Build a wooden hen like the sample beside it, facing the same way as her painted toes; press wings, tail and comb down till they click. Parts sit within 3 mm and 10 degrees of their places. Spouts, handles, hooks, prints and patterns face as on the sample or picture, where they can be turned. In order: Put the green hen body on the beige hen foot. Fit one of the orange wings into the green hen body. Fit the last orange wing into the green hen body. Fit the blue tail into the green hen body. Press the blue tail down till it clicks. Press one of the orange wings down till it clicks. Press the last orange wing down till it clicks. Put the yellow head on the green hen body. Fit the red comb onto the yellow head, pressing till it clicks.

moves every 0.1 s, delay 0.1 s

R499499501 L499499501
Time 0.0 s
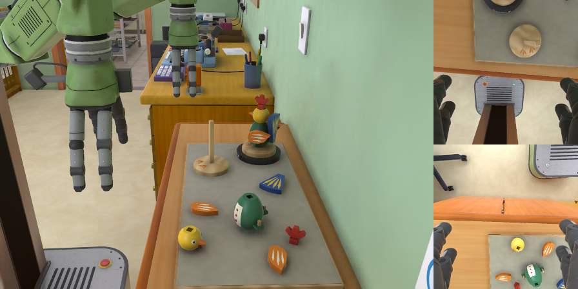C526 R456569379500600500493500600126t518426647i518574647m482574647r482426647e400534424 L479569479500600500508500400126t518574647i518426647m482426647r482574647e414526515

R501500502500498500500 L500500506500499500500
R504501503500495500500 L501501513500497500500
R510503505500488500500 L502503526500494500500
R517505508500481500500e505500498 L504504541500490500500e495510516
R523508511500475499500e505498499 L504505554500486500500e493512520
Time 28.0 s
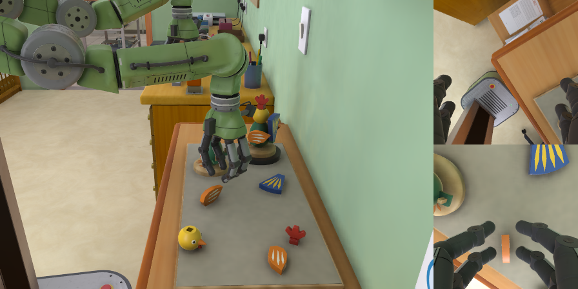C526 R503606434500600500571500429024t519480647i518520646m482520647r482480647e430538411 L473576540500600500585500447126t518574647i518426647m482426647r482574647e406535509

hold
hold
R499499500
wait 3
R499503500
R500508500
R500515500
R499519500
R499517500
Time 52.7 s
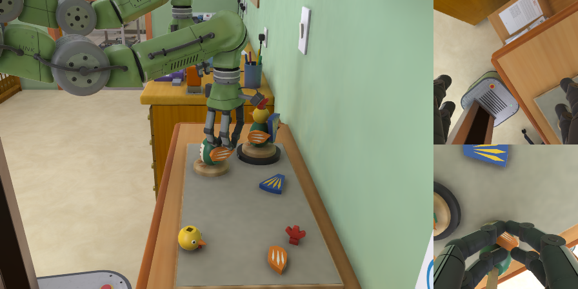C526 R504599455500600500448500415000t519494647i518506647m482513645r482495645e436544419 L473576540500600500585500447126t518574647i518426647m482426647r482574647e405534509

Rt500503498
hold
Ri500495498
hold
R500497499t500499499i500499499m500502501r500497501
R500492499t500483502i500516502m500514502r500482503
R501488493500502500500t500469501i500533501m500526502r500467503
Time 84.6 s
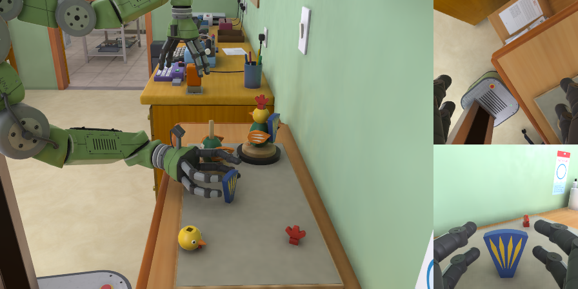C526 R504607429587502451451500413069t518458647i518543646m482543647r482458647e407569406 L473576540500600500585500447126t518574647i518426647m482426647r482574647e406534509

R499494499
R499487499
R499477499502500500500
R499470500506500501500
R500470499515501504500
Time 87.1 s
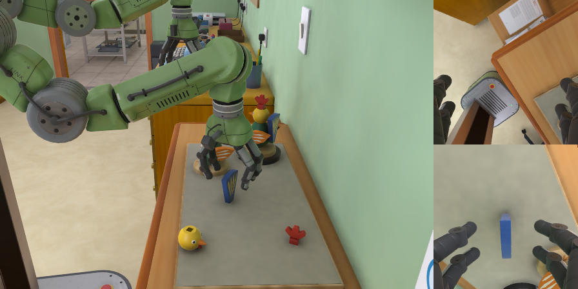C526 R507605428505599510413500549069t518458647i518543646m482543647r482458647e430561408 L473576540500600500585500447126t518574647i518426647m482426647r482574647e405534509

R499501500t500508500i500491500m500492499r500508500
R499502500t500512500i500488500m500488500r500512500
R499502500t500512500i500488500m500488500r500512500
Rt500512500i500488500m500488500r500512500
Rt500512500i500488500m500488500r500512500
Rt500512500i500488500m500488500r500512500
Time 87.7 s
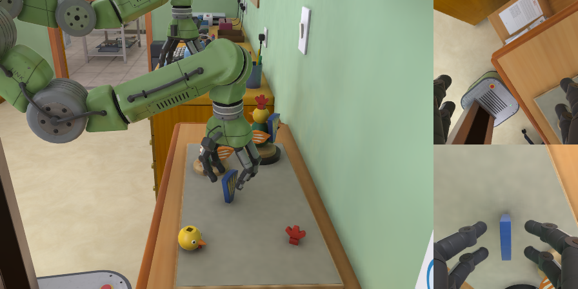C526 R507606428505599510413500548042t518472647i518529647m482530647r482471647e429561408 L473576540500600500585500447126t518574647i518426647m482426647r482574647e405534509

Rt500512500i500488500m500488500r500512500
Rt500511500i500488500m500488500r500512500
Rt500505500i500495500m500495500r500505500
Rt500504500i500495500m500495500r500506500
Rt500504498i500495498m500495498r500505498
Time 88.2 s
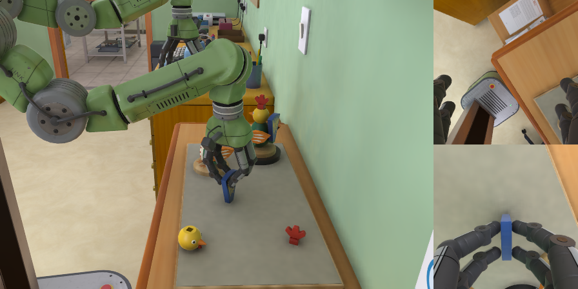C526 R507606428505599510413500548010t518488647i518514647m482514647r482487647e429561408 L473576540500600500585500447126t518574647i518426647m482426647r482574647e405534509

R499499500t500510496i500485494m500486494r500514494
R499494500t500515492i500478489m500479489r500521489
R500487501500499500500i500479490m500481491r500519491
R505475507500496500500t500513493i500480490r500518491
R511466515499491501500t500514493i500478489m500480490r500520490
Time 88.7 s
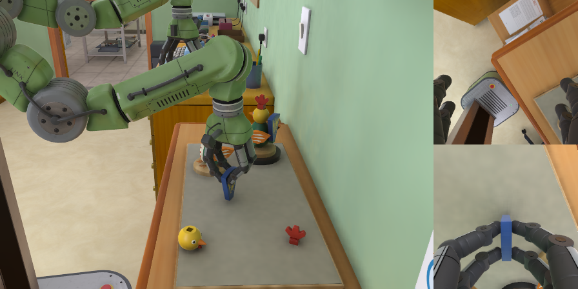C526 R507604429505599510412500548006t518490646i518512646m482512646r482489646e430561408 L473576540500600500585500447126t518574647i518426647m482426647r482574647e405534509

R519462526499485501500t500516492i500476488m500478489r500522489
R523464536500479501500t500517492i500475487m500476488r500523488
R519474543500475501500t500517491
R512485546500473500500
R498494545501473500500
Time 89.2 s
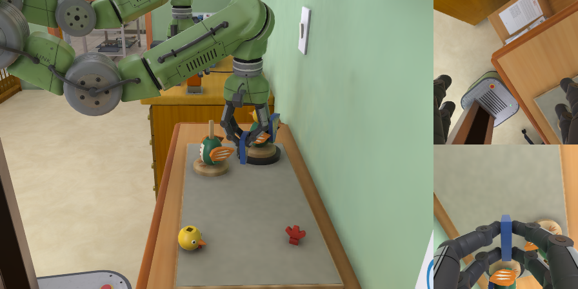C526 R515588443501600510402499521006t518490646i518512646m482512646r482489646e445550416 L473576540500600500585500447126t518574647i518426647m482426647r482574647e405534509

R486498544502473500500
R477504541502475500500
R473509536502478500500
R477513526501484501500
R484512516501490501500i500474486r500524487
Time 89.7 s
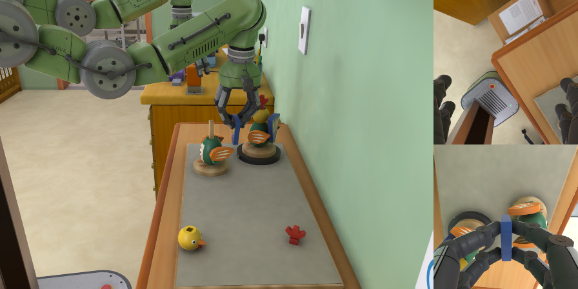C526 R509588465496599510403498476006t518490646i518512646m482512646r482489646e446547424 L473576540500600500585500447126t518574647i518426647m482426647r482574647e405534509

R492508507501495500500
hold
hold
hold
hold
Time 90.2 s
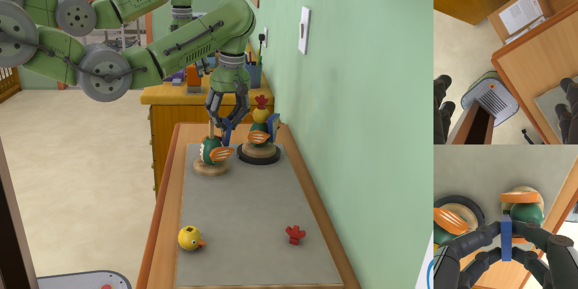C526 R505592470494599511406498466006t518490646i518512646m482512646r482489646e444549426 L473576540500600500585500447126t518574647i518426647m482426647r482574647e405534509

R500501499
R500502499
R500503498
R499502499500500500500
R499502499
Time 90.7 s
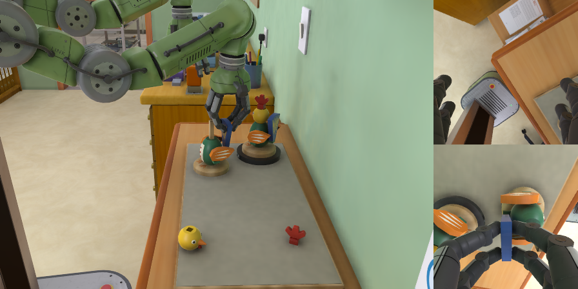C526 R505593470494599511406498466006t518490646i518512646m482512646r482489646e444549425 L473576540500600500585500447126t518574647i518426647m482426647r482574647e405534509

R499502500
R499503499
R499503499
R499504499
R500503499
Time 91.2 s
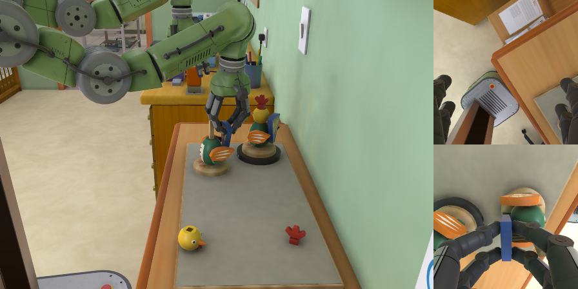C526 R505595469494599511406498466006t518490646i518512646m482512645r482489646e443550425 L473576540500600500585500447126t518574647i518426647m482426647r482574647e405534509

hold
hold
R499500500
hold
Rt500513494i500479490m500481491r500518491
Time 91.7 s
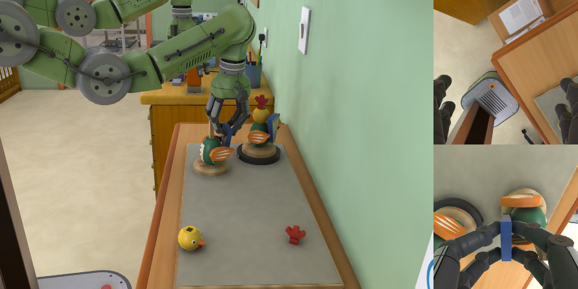C526 R505596469494599511406498466006t518490646i518512646m482512645r482489646e443550425 L473576540500600500585500447126t518574647i518426647m482426647r482574647e405534509

Rt500505498i500493497m500493497r500506497
R499500499t500499500i500501500m500501500r500499500
Rt500499500r500499500
R499499499t500498500i500502500m500502500r500499500
R499495499t500498500i500502500m500502500r500498500
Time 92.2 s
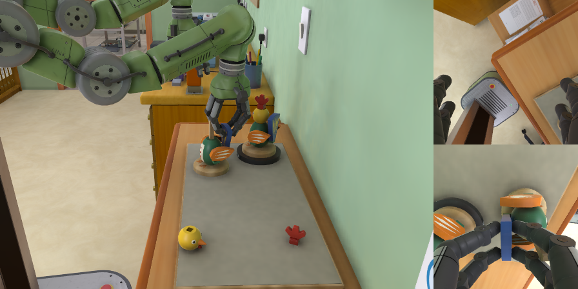C526 R505596470494599511406498466010t518488646i518514646m482513646r482487646e443550425 L473576540500600500585500447126t518574647i518426647m482426647r482574647e405534509

R499491499t500497500i500503500m500504500r500497500
R500487498m500503500
R499486498499500500500t500497500i500502500r500497500
R499488498494501498500
R499492499490501496500t500498500i500501500r500498500
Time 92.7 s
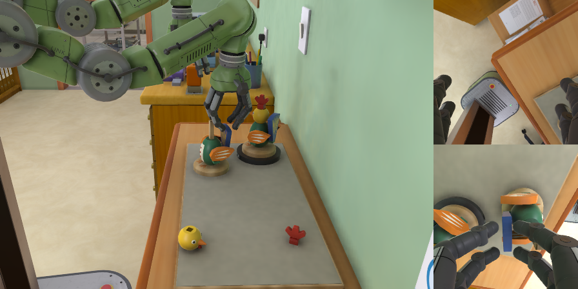C526 R505591469494599509406498467017t518484646i518517646m482517646r482484646e444548425 L473576540500600500585500447126t518574647i518426647m482426647r482574647e405534509

R499495500492501497500i500501500m500501500
Rt500499500
hold
hold
hold
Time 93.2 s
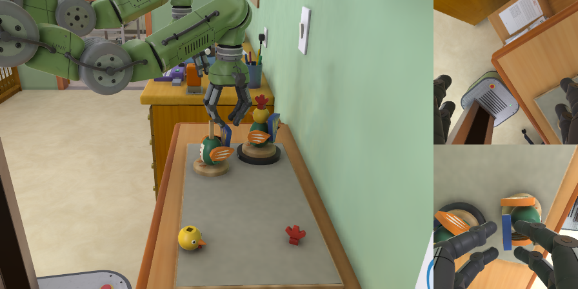C526 R505589469498600501405498468020t518482646i518518646m482518646r482482646e444546428 L473576541500600500585500447126t518574647i518426647m482426647r482574647e405534509

hold
R499500499
hold
R499500498
hold
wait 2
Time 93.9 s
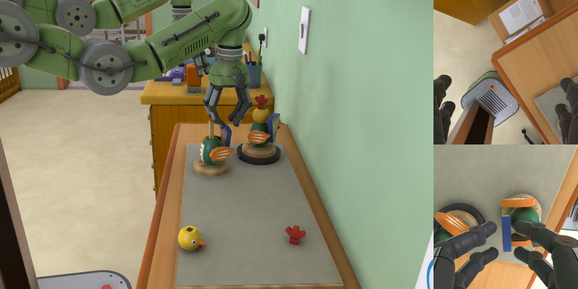C526 R505589469498600501405498468020t518482646i518518646m482518646r482482646e443546428 L473576540500600500585500447126t518574647i518426647m482426647r482574647e405534509

R498499500500499498500t500504500i500495500m500496500r500504500
R497499500500499497500
R497500500500499498500t500504500
R498501500t500504500i500495500m500496500r500504500
R499504500t500504500i500495500r500504500
R500505499t500504500i500495500m500496500
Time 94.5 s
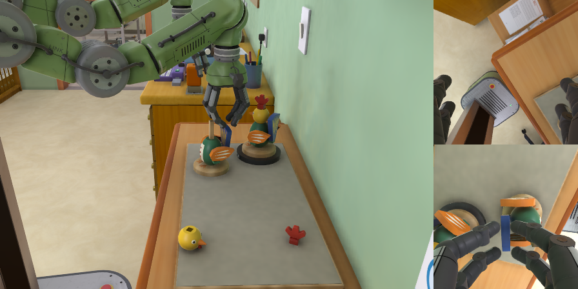C526 R504590469500600501406501467010t518487646i518513646m482514646r482486646e442547427 L473576540500600500585500447126t518574647i518426647m482426647r482574647e405534509

R499508499t500504500i500495500m500496500r500504500
R499511499t500504500i500495500r500504500
R498515499t500504500i500496500m500496500r500501500
R498519499t500505500m500501500r500499500
R499522499t500504498i500493498m500494498r500507498
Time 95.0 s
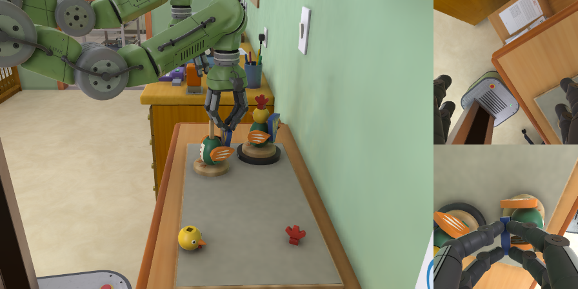C526 R505592469501600501406502467001t518491647i518508646m482510646r482490646e442549427 L472576540500600500585500447126t518574647i518426647m482426647r482574647e405534509

R498525498t500505497i500492497m500492497r500509497
hold
hold
hold
R497514497
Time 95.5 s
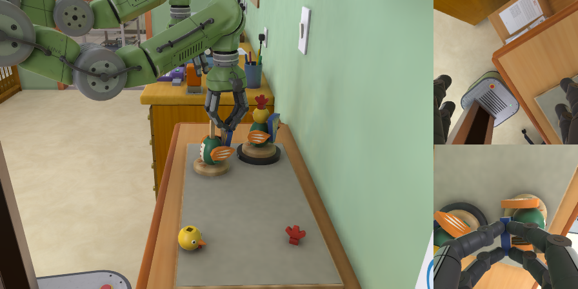C526 R505592469503600501406503467001t519492645i518509645m482510646r482491646e442549428 L472576540500600500585500447126t518574647i518426647m482426647r482574647e406534509

R497504497
R499500498
R499497499
hold
R498498498t500504499i500492497m500493497r500507497
